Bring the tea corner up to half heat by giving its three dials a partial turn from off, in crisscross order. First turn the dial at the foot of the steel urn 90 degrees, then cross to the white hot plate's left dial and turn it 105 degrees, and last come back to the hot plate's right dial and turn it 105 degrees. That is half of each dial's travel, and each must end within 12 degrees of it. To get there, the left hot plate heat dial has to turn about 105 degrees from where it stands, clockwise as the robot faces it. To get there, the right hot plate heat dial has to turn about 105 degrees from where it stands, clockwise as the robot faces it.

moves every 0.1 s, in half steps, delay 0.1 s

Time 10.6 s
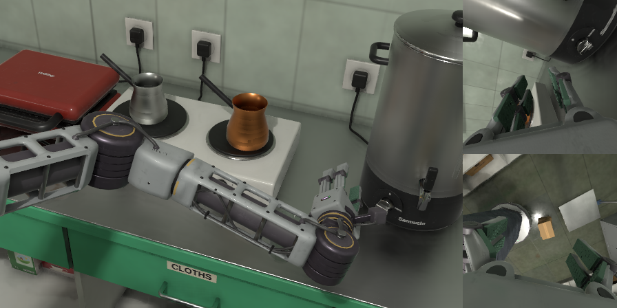C535 R534630278499600500543500410112e489578188 L557663467527512595555579474042e449633448

L385474525510506480500
L382484524511506478500
L380496522506508479500e390486537
L378508521504508480500
L376516522500506481500
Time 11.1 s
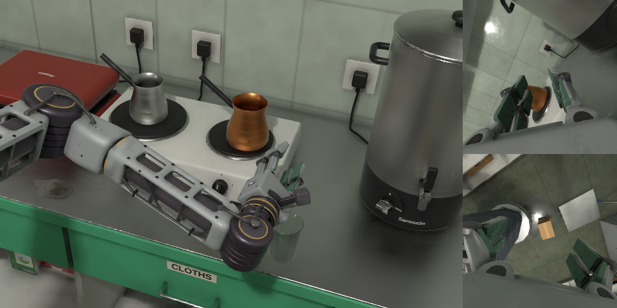C535 R534630279499600500543500410112e489578188 L525657473536499593568569474042e414628464

L376522522497506482500
L378526523493504483500
L378530523490502484500
L382534522486500485500
L382536522484496485500
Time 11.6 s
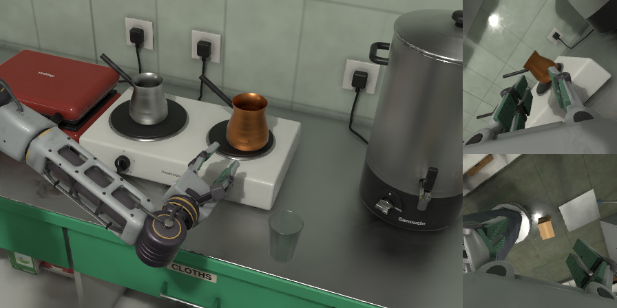C535 R533630279499600500543500410112e489578188 L496664479541498591575557468042e389624465

L382536522482494484500
L382538524478492483500
L384538525475488480500
L387538526474486475500
L391538529472484468500
